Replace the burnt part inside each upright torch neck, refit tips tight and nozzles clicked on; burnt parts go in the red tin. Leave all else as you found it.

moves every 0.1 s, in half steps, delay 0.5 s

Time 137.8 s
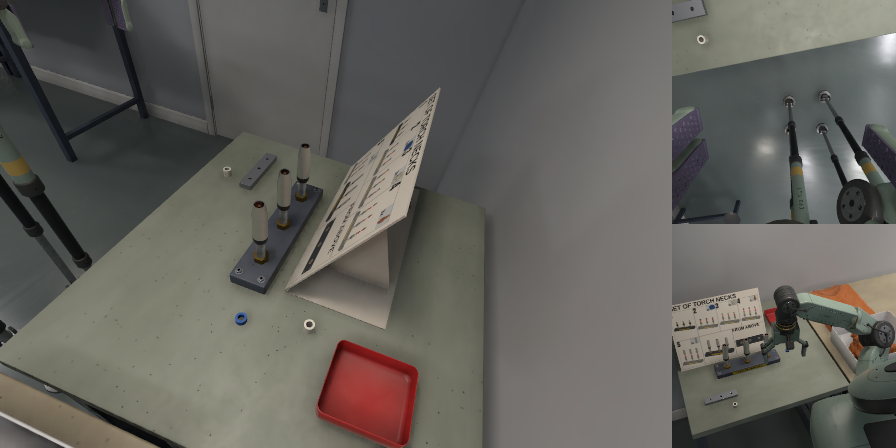C545 R412547379500600500452500413120e371529312

hold
B504502500
B513509500
B525517500
B536525500
B545531500
B551534500
B553535499
B550533499
B543529500
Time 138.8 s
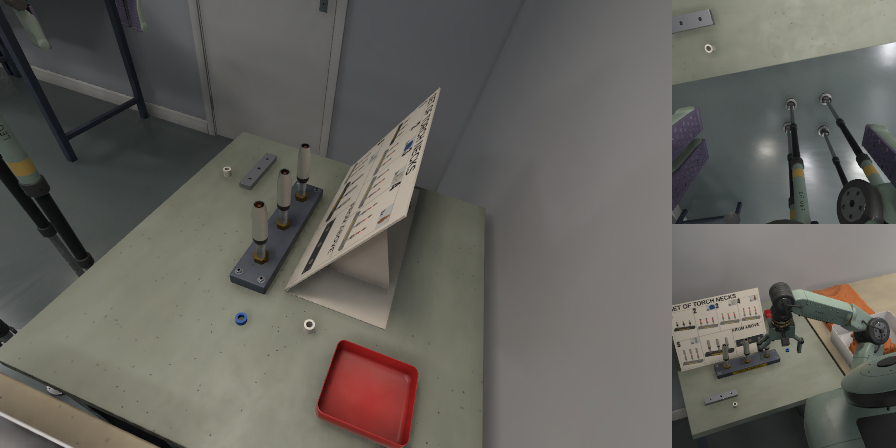C545 R423547380500600500452500413120e381529313

B532522500
B521515500
hold
hold
hold
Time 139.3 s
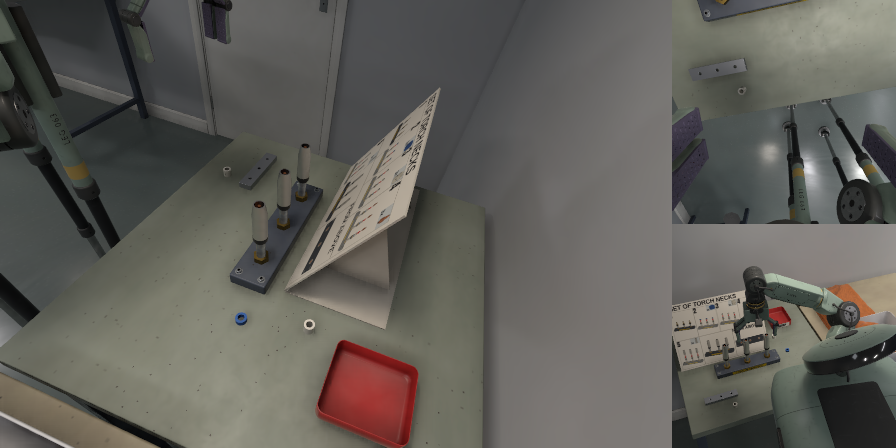C545 R456547383500600500451500413120e412529315

hold
hold
hold
hold
R508506488500524500460
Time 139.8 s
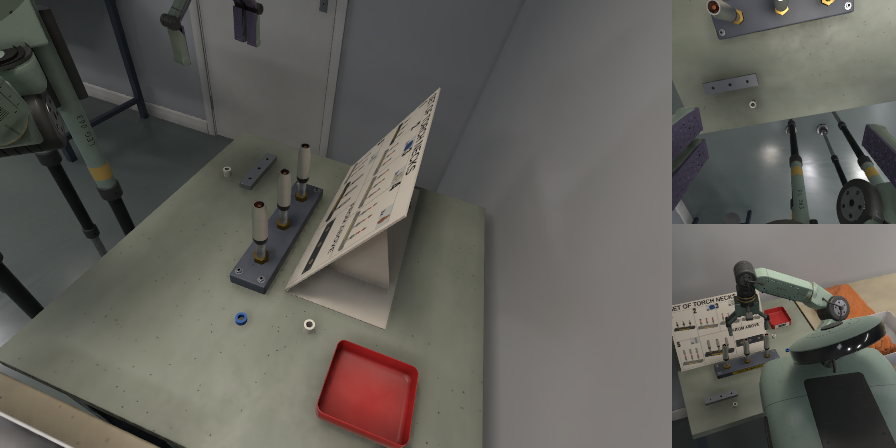C545 R459547383500600500451500413120e418529316

R516514475500552500460
R523522457500580500460e464496481
R529528444500598500460e465502477
R539534432500610500460e466506475
R542538429500612500465e465504477
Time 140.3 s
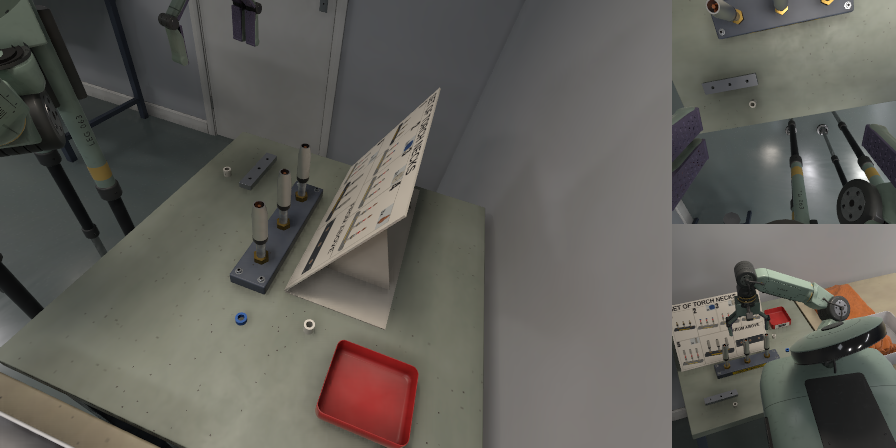C545 R461548382500600500442500419118e417529316

R540538426501610498500e478516475
R540538426500610500500e489526474
R539538430500610500500e497530476
R537536438498610499500e499526481
R530536448498610499500e494518486
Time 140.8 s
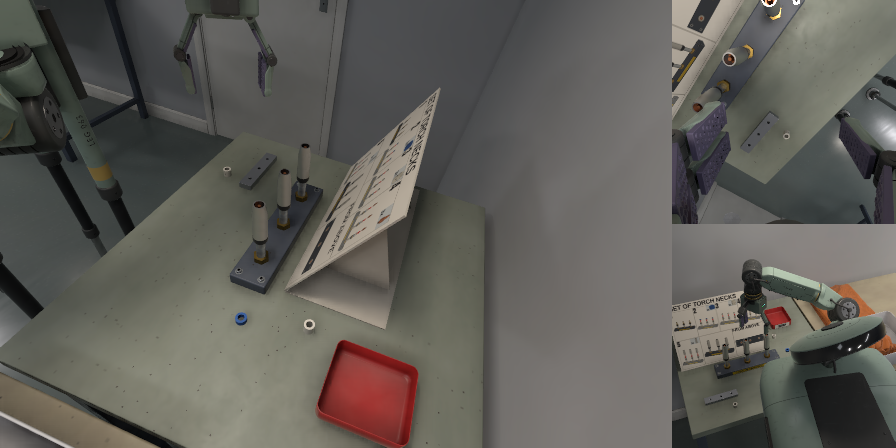C545 R468555368499600500401499484081e408529311

R523538459498608499500e493514488
R515538471498610499500e491510489
R509534484501608498500e498518487
R504528493500590500500e496512491
R503520497500570500500
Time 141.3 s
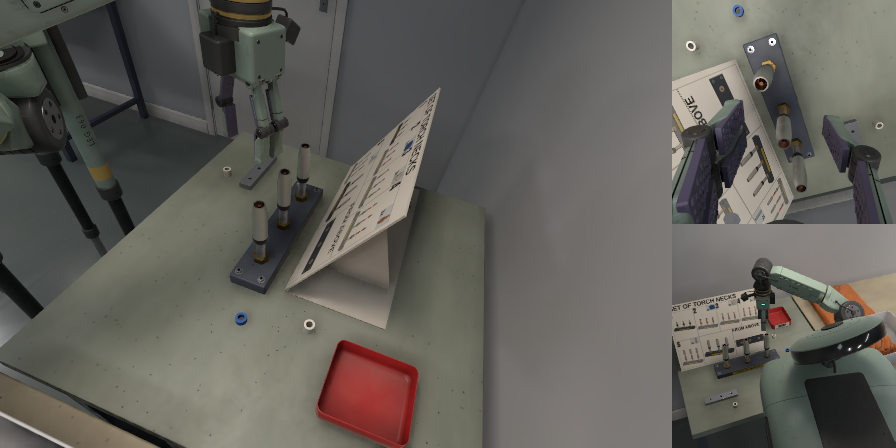C545 R478564352499600500432499573065e407535305

R501510498500540500500
hold
R500500500
hold
R501502502498500499477
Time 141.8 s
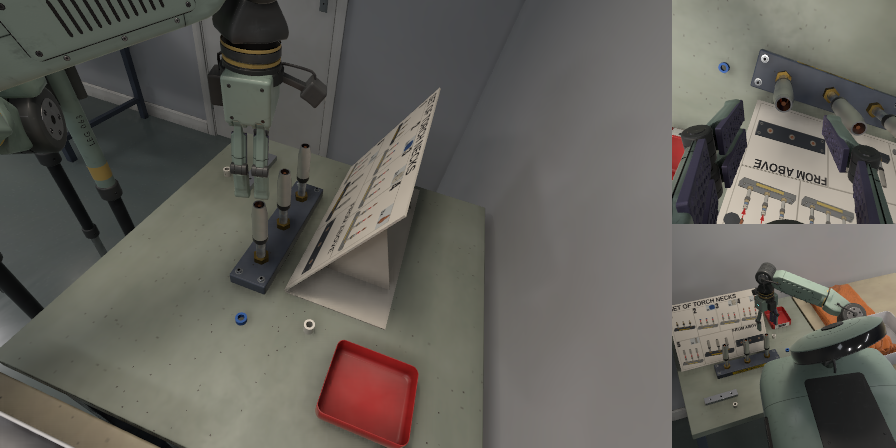C545 R480573347500600500514500599065e406537303

R499522502
R502546501
R502556499
R502554501
R499548502
R502544501
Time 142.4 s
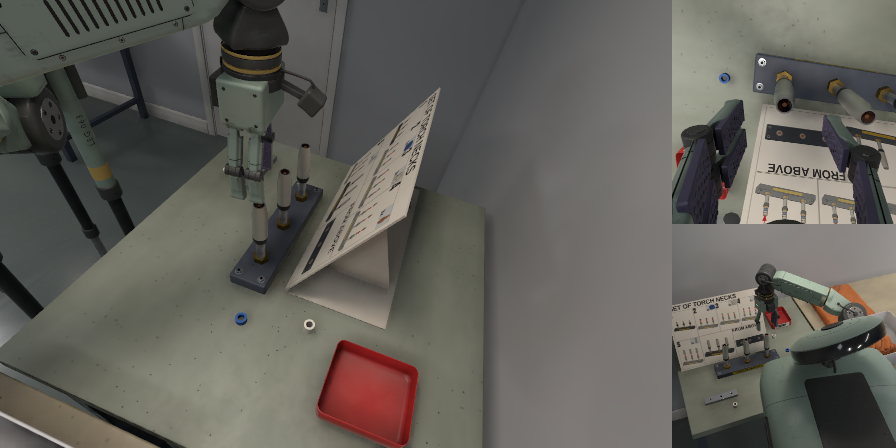C545 R480574347500600499517501599060e405537303

R502540501
R500534500
R498530499
R500524500
R500518500
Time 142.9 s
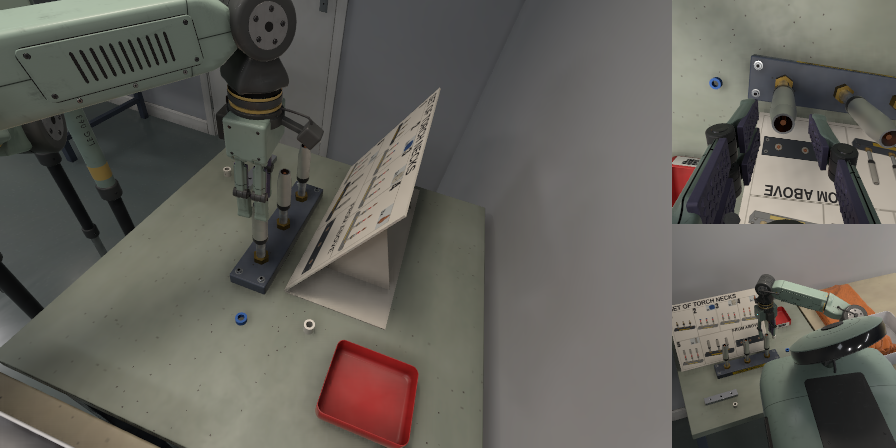C545 R480588347500600499517501599042e405542300

R500512500
R500506500
hold
hold
R500500500500500500460
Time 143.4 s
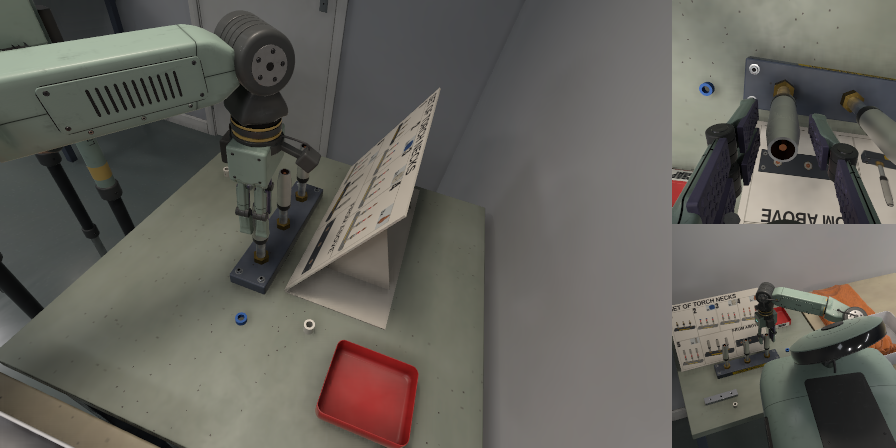C545 R480595347500600500517500599042e405545299

R500500500500500500460
R500500500500500500460
R500500500500500500461
hold
hold
hold
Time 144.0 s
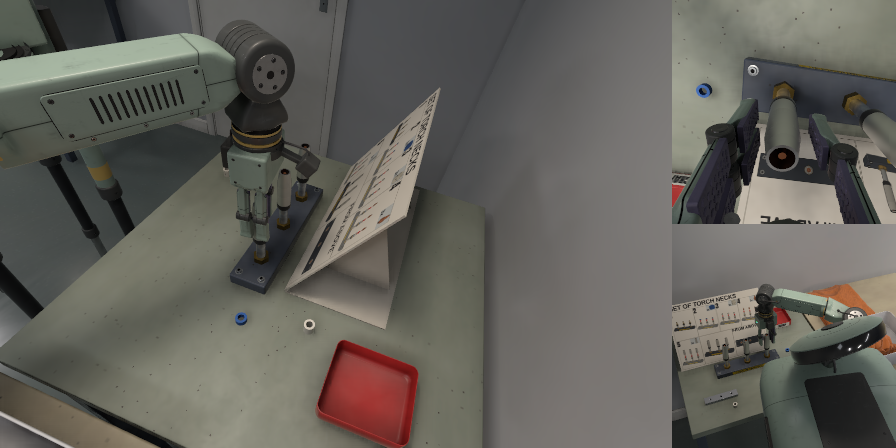C545 R480596347500600500517500599039e405545299

hold
hold
hold
hold
hold
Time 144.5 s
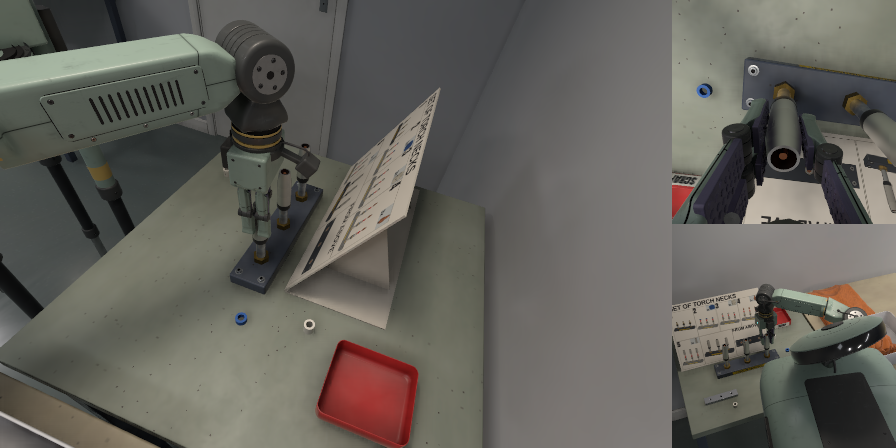C545 R480596347500600499517501599024e405545299

R500484500
R500466500
R500444500
R499432502
R500438500
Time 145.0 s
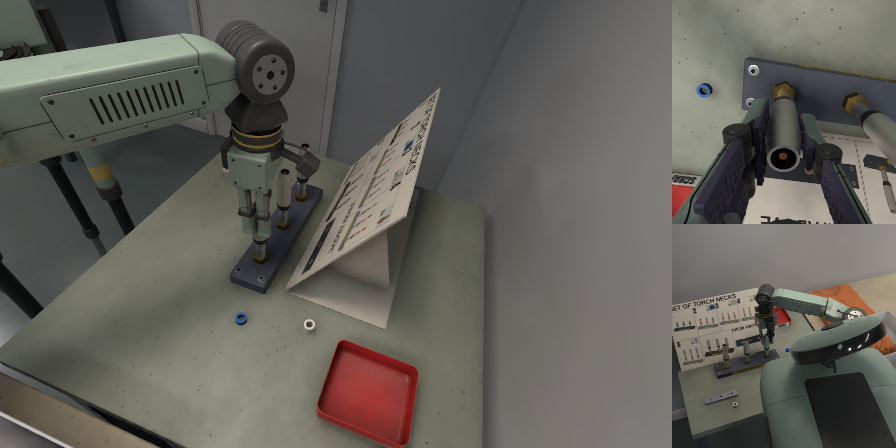C545 R480596347500600499517501599024e405545299

R500444500
R496440499
R489446501500502500500e496486507
R475466499500518500500e492506493
R463490498500540500500e477510485
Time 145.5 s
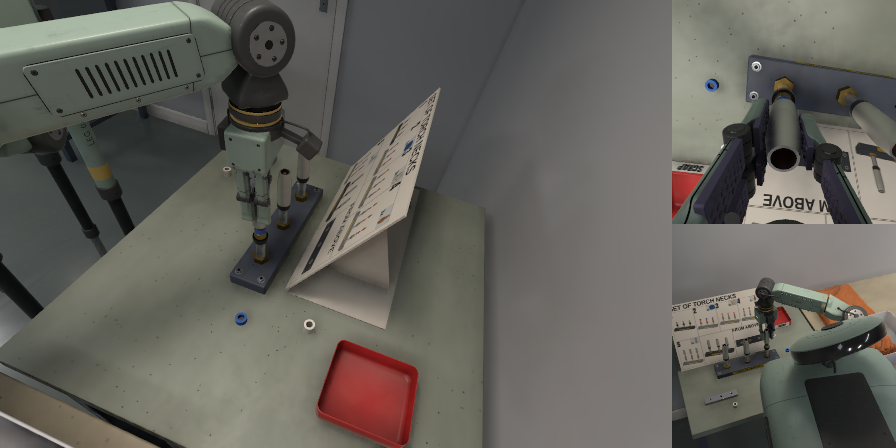C545 R480586347500600500517500599024e405541301

R447522497500564500500e458512479
R438546498501580502500e447518474
R436566498502588501500e439518474
R440576497502588501500e448530472
R442580498501588502500e449530475
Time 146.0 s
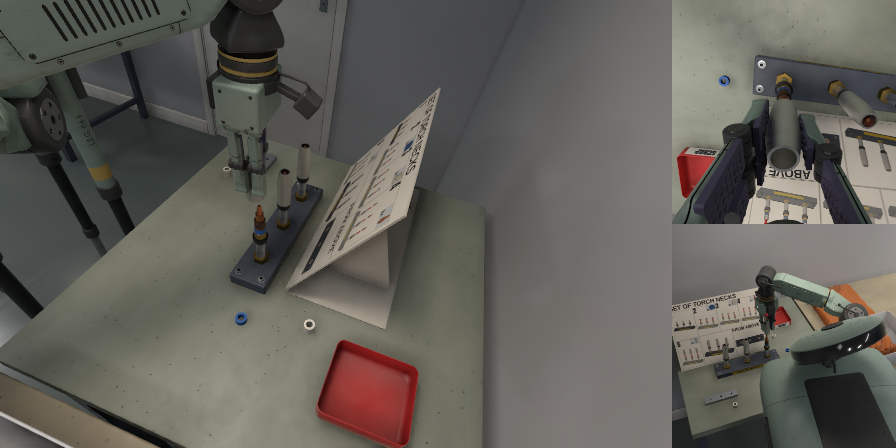C545 R477574347500600500525500597024e402539301

R444584498501586502500e455542474
R451580496499572502500e460536480
R459582498500556500500e463530485
R471576500500534500500e474522490
R484570499
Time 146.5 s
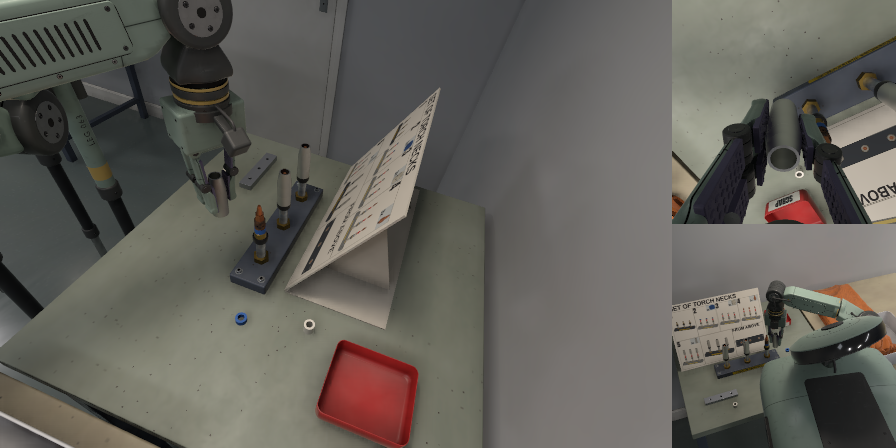C545 R462588347500600500583500556024e388545294

R494558500
R498544499
R499532502
R500520500
R502510501
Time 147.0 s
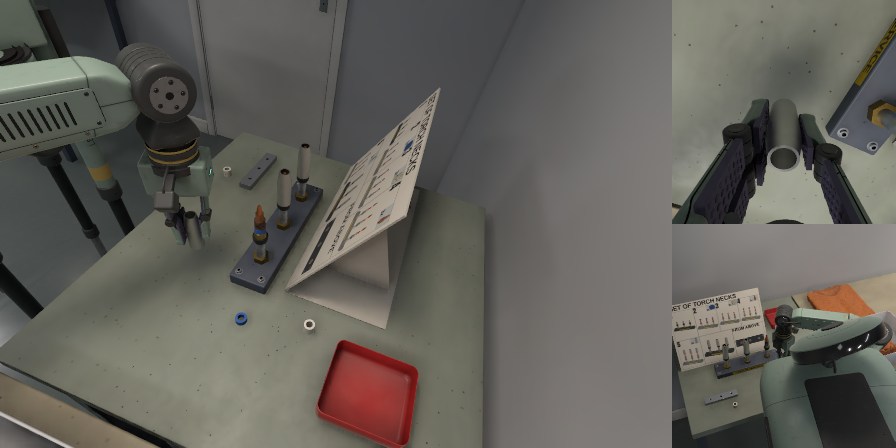C545 R451609346500600500599500510024e380552291

hold
hold
R500500500
R500500500500500500514
hold
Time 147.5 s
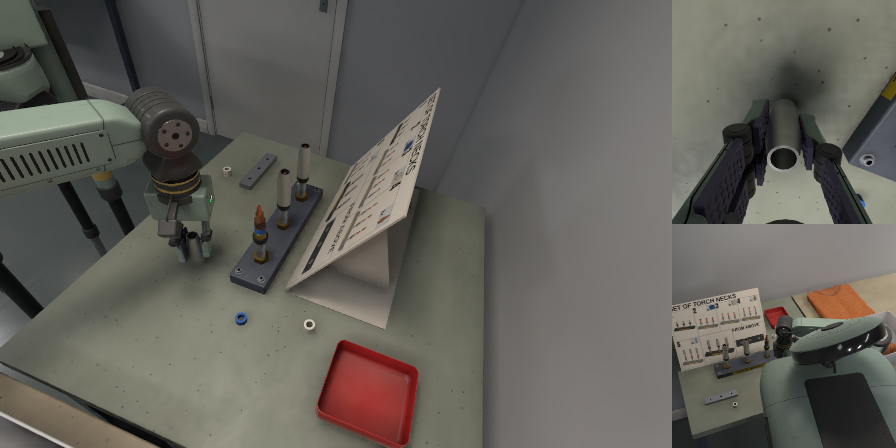C545 R451619346500600500599500510024e381555290

hold
hold
hold
hold
hold
hold
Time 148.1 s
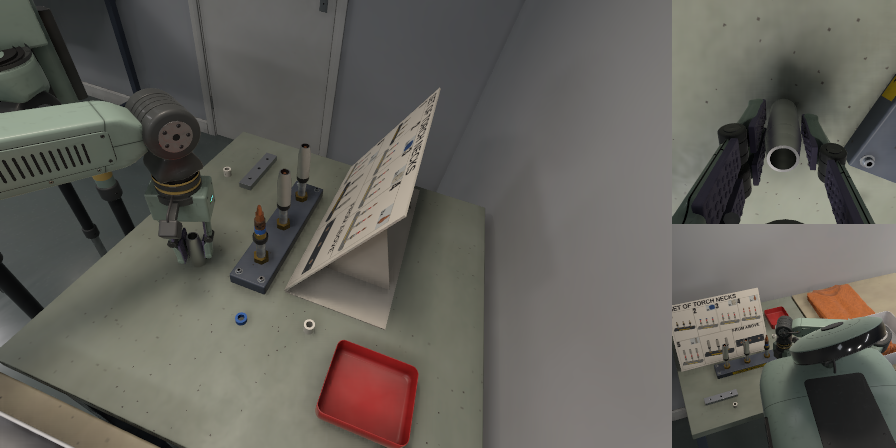C545 R451619346500600500599500510038e381555290

R500482500
R500460500
R501432498
R504416499500500500490
R518408501500498500500e513468512
R533406501500496500500
R548412501499494502500
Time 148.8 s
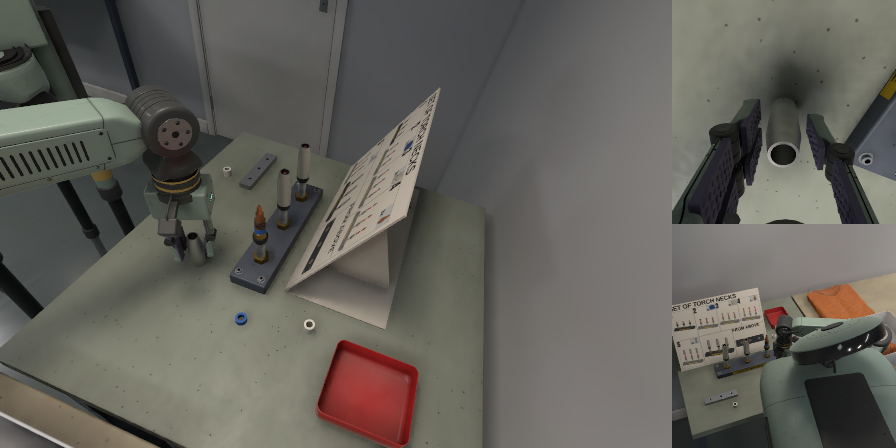C545 R451613346500600500599500510038e380553290

R560416503499494502500
R570424504500496500500
R574436503
R574454503500496500500
R570472502500494500500
